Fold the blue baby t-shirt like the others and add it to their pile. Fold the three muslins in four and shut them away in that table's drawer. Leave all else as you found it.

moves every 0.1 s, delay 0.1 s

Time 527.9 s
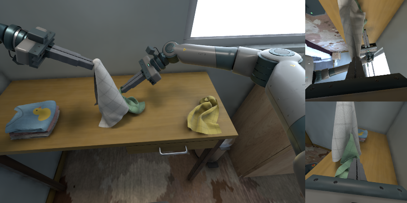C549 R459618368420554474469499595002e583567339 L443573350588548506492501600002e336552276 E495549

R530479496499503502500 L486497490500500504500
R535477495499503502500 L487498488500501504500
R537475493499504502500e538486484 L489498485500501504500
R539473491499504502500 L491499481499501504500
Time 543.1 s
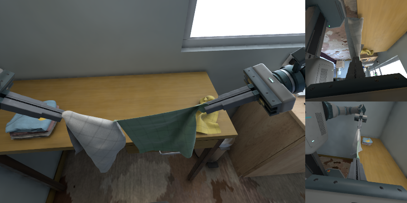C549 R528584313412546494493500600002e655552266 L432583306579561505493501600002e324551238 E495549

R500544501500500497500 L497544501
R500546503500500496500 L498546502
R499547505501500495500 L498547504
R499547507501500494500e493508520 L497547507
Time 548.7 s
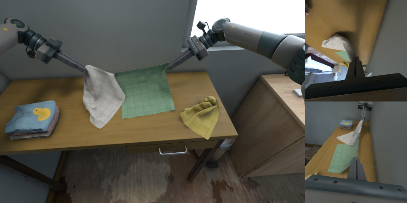C549 R512610400422561488490506599002e603559331 L411609394574567499495507600002e361558308 E495549

hold
hold
hold
hold
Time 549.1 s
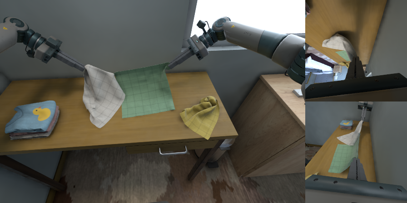C549 R512609400422561488490506599002e603559331 L411609394574567499495507600002e361558308 E495549

hold
hold
R500499498501499500500 L500499495501499500500
R499500497502499500500 L499499491502498500500
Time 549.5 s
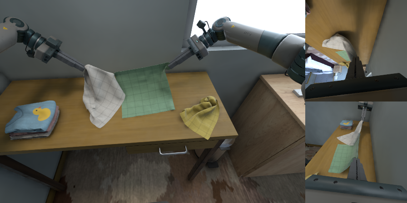C549 R512609400422561488490506599002e603559331 L411609394574567499495507600002e361558308 E495549

R498501494503498499500 L497499486503497500500
R497501493504498499500 L497499482504496501500
R497502491505497498500e501497499 L496500479504495501500
R497503489506496498500e502496499 L497501476505495501500
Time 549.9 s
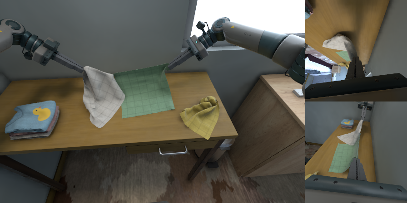C549 R511610399422562489488503599002e603559331 L411609390574567503492504600002e354558302 E495549

R498504487506496498500 L497502474506494501500
R498504486507496498500 L497503472506494501500
R500505485507496498500 L498503471506493501500
R500505484507496498500 L500503471506494502500
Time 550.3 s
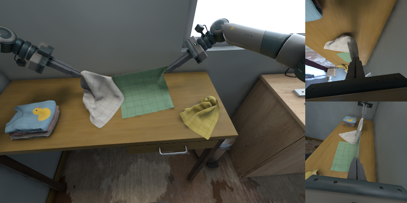C549 R510611395425565490483496599002e606557329 L409610382572568513485497599002e344557289 E495549

R501506482507497499500 L502504471506496502500
R502506480508499499500 L503504471507498502500
R503507478509500499500 L503506471507499502500
R504507476509501499500 L503506471507500503500
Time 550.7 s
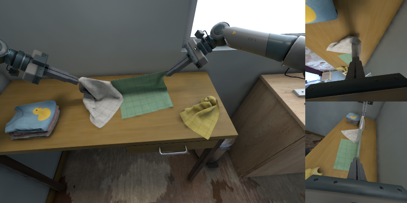C549 R510614390426567493480488597002e611557326 L409611373569568522480489597002e336558277 E495549

R504507475508500499500 L503507472507500503500
R503508476508500499500 L503508472507500503500
R503509478508500499500 L503509473507500503500e491498476
R503511479508501499500 L502510474507500503500
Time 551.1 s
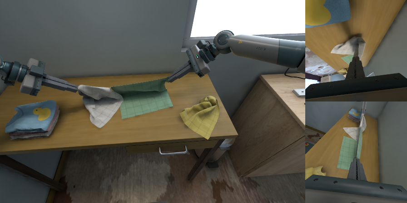C549 R511617382427569500480478596002e619557321 L410614364567569529479480596002e331558266 E495549

R504513480508501499500 L503512476507500503500
R504515481509501499500e512499489 L503515477506500503500
R504517482509501499500 L504517479506500503500
R504518482509501499500 L504518480506499503500
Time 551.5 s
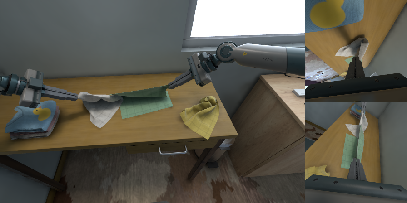C549 R512621375428569508481469593002e624557316 L411619355564568534480472594002e329558258 E495549

R504519482508501499500 L505520480506499504500
R504519483508501499500 L505520480506499504500
R504518485508501499500 L505519481506499504500
R504517486508501499500 L504518482506499504500
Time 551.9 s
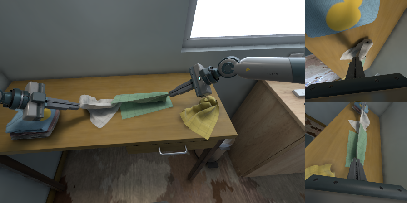C549 R513628370429569516482460590002e628557313 L412626349561569540481464591002e327559252 E495549

R503515488507501499500 L504516484506499504500
R502513489506501499500e502500498 L504513486505499503500
R502510491505501499500 L503510489504499503500
R501507493504501499500 L502507491504500502500
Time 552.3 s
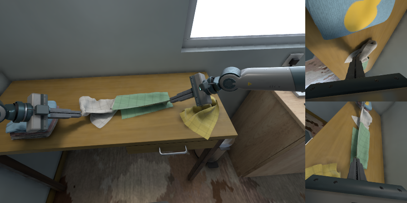C549 R514634366431568523482453586002e630558310 L413632344557568545481457588002e326560248 E495549

hold
L501502496501500501500
hold
hold
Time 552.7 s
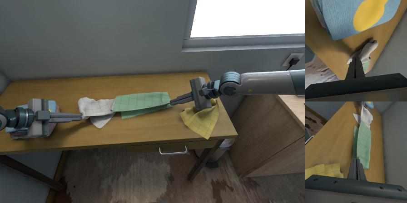C549 R514636365431568526483450585002e630558310 L414634342556568548482454587002e326560246 E495549

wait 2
R501499499
R502499499 L502499498
R504499500501499500500 L505499497500498500500
R507500500501498500500 L509499494500497501500
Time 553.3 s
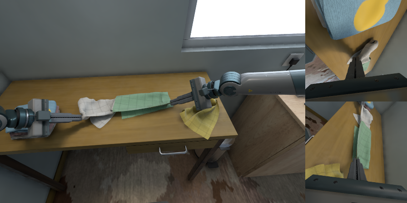C549 R515636364431568526483450585002e631558310 L414634341556568548482454587002e326560246 E495549

R509500500500496500500 L512499492500496502500
R510501500500496500500 L514500490500496502500
R509501501500496500500 L514501490500495502500
R508502501500496500500 L513502490500495502500
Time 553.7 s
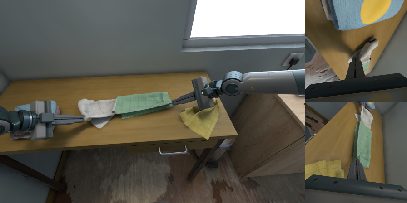C549 R517636365431568524480450584002e632557309 L417634339553569550479454586002e326561247 E495549

R507502501501497500500 L511502490501496502500
R506504500502498499500 L510505490501497502500
R505506499503500499500e500499500 L509507490502498502500
R504507499503501499500 L508508491502498502500
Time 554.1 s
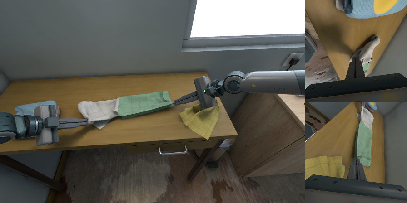C549 R520637366430568521476449583002e632559307 L421636336548570552476453585002e327563248 E495549

R502507500503501499500 L506508492502498502500
R501505500 L504506494
hold
L501501498500500501500
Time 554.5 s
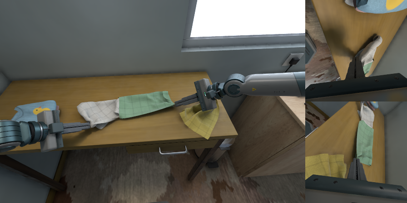C549 R520640366431568524476447582002e632558308 L423638334546570555475451583002e327566249 E495549

hold
hold
hold
R500498500500500500510 L500498500500500500510
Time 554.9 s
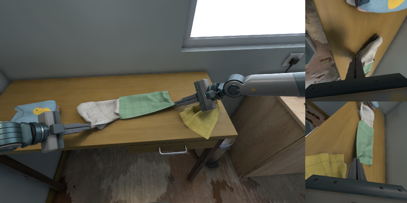C549 R521640366431568524476447582002e632558308 L423639333545571555475451584002e327566249 E495549

R500498501500500500522 L500498502500500500522
R499497503 L499497503
R500496502 L498496502
R505490500 L495489496
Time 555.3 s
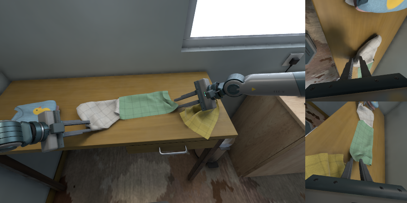C549 R520640366431568524476447582024e632558308 L423638334545571555475451584024e327566249 E495549

R511483496 L492481490
R516476493 L490474487500500500500
R517474491501499499500 L490472487497499500500
R514476492502496494500 L494473493492496499500
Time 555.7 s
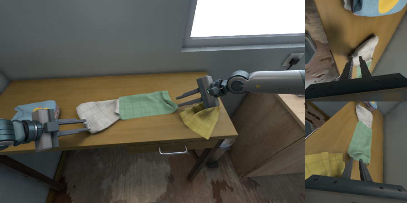C549 R523635366431568524476447582024e635556305 L421633332545571555475451584024e326563245 E495549

R510479493504493489500e501479499 L498476499486493499500e502488515
R507482494505491485500e495476506 L503478505482491499500
R506484494505490484500e492475509 L505479509479490499500
R506486493505489483500 L506480512478490499500
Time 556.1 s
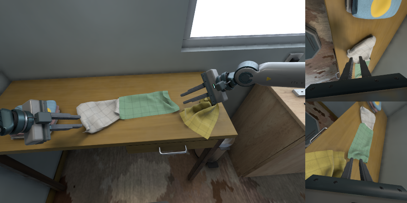C549 R527627364437574523466447578024e636550303 L419625332542577548469463587024e326558247 E495549

R505487493506489483503 L508480514478490499500
R503490494506489482500 L509482516478489499500
R503492496506489482500 L510485518478489499500
R501495498505487484500 L511487520478489499500
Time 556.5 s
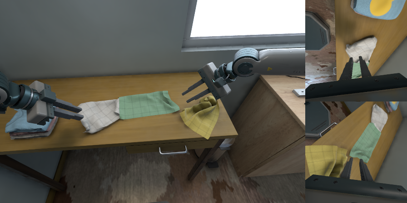C549 R529623362450584521446451568027e633543306 L422618336539587531458487590024e329555262 E495549

R501497498505486485500 L512490520479490499503
R500499499505484487500 L513492520479490499500
R499499499505483488500 L514494520480489499500
R498499499504482489500 L514496521483486501500
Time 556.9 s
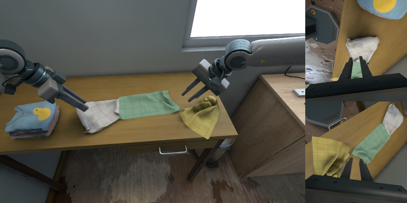C549 R529622361463591519428458555027e628537311 L425615343537592512447510584027e337553278 E495549

R497499499504482489500e480486516 L515498521486483503500e527490538
R496500499504482489500 L518499520489480506500
R495500499504483489500 L520499521490479507500
R494501499504483489500 L523499522491479507500
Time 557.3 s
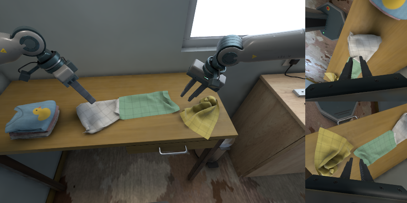C549 R528622361471594517413467536027e622533316 L431614350534594501432524569027e345550292 E495549

R493501500504482489500 L525500524491479507500
R492502501504482489500 L528500525492479508500
R491503501504482489500 L530500525492479508500
R491503501504483490500 L532501525492479508500
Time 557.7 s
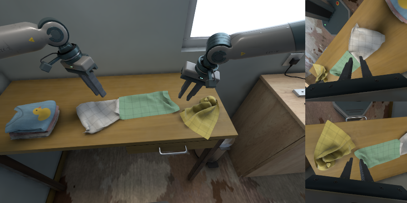C549 R526623361480597516404478515027e615530321 L439615359526597498415524547027e357547305 E495549

R490504501504483490500 L531500525492480507500
R491504501503485491500 L529500523493482506500
R491504501503487492500 L526500520494485505500
R493503501503490494500 L521501516496488504500
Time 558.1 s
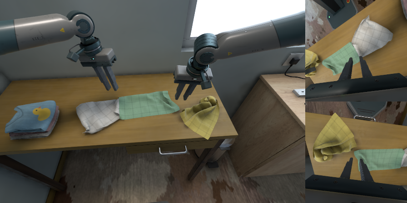C549 R523625362488598517401489495027e606528326 L449615367518598493405520523027e372544317 E495549

R494502500502492495500 L517501512497490504500
R496501500501495497500 L511500507
L506499503499497501500
L501499500
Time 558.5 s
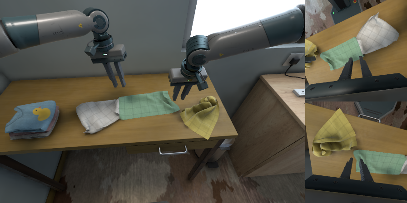C549 R520626363493598518401496484027e601527329 L456616372515598490402516510027e382544323 E495549

hold
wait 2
R500499498
R500499496 L500499497 B502500500
R500499494 L500499494 B504500500
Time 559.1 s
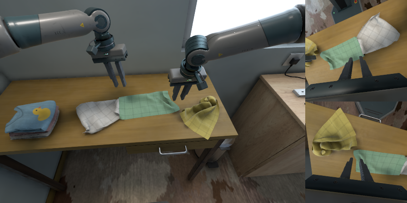C549 R520626363493598518401496484027e601527329 L456616373515598490402516509027e382544323 E495549

R501499492e498498500 L501499491 B507500500
R501499489e500497499 L501500488 B510501500
R501499485 L501499486 B512501500
R501499483 L501500483 B513500500
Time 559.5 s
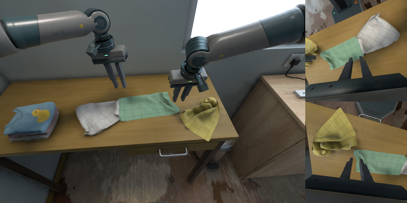C549 R520626361493598518401496484027e601527329 L456616371515598490402516509027e381544323 E495549

R502499481 L501499482 B514500500
R503499481 L502499481 B514501499
R502499482 L502499482e494496496 B514501499
R501499483 L501499483 B512500500
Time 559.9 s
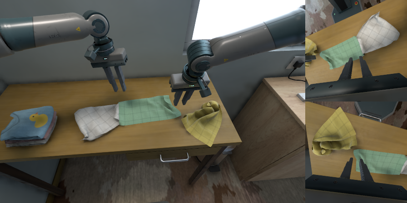C549 R521626355493598519401496484027e603526328 L457616365515598490402516509027e378543321 E495549

R501499485 L501499485 B510500500
R501499488 L501499487 B508500500
R501499491 L501498491 B505500500
R500499495 L500499495
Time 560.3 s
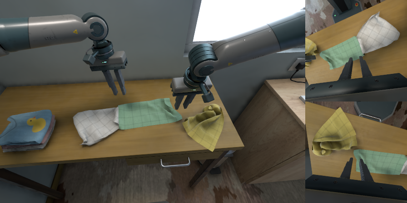C549 R522626350493598518401496484027e604526327 L457616360515598490402516509027e376542319 E495549

hold
hold
hold
hold
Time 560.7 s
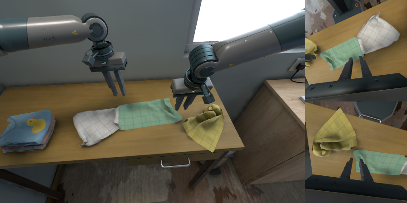C549 R522626349493598518401496484027e604526327 L457615359515598490402516509027e376542320 E495549

R498501501500500499500 L509500504499498501500
R497502501500500499503 L520501508499496502500
R495504503500499498500 L534503513498494503500
R495506504501499497500 L543506517497493504503
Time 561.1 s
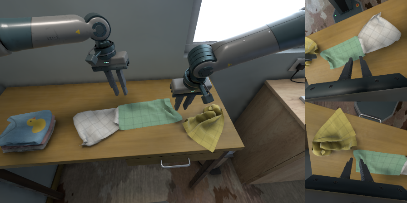C549 R521626349494598518401497484029e603526328 L460616360514598489401515507027e379542321 E495549

R495507505501499497500 L549509518497492505500
R494508504501499497500 L550512517497491505500
R495508503 L550514515497491505500
R495509502500500498500 L549515514497491505500
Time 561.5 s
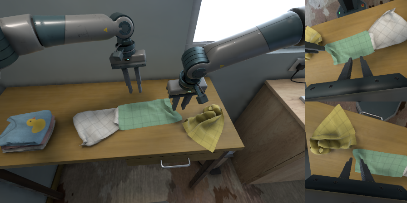C549 R519629351497598519402500482030e598527330 L475619366510599486401510498030e397543329 E495549

R496510502 L548518512498492505500
R497510502500500500503 L548520510499493505500
R497510502 L547524508499495504500
R497510501 L544527507499496504500
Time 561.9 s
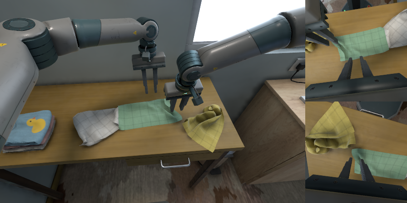C549 R518632352498598519402501482033e595529332 L492625371505598483401503488030e419547334 E495549

R497510501 L537525505500496503500
R498508500 L528522503500497502500
L517513501501498501500
hold
